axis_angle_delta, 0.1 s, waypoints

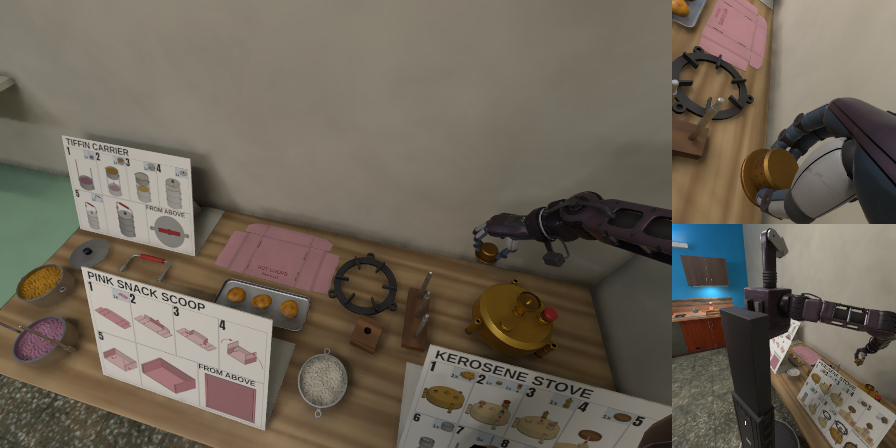R 476 -377 245, -1 -3 -100, 71 70 -3, 29, tips 13 20 104, 20 61 105, 5 61 105, -9 35 48, -18 35 43. Base. Camera 126 -11 818, 62 -5 -78, -8 -100 0

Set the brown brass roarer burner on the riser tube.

position: -1.7 -1.0 1.4; rotation: 0.98 -0.03 0.20 0.4; gripper: 1.4; thumb: 0.1 1.3 -0.3; index: -0.1 -0.8 -0.2; middle: 0.0 -0.6 -0.2; ring: 0.0 0.0 0.0; little: 0.1 -0.1 0.1
base: 0.0 0.0 0.0
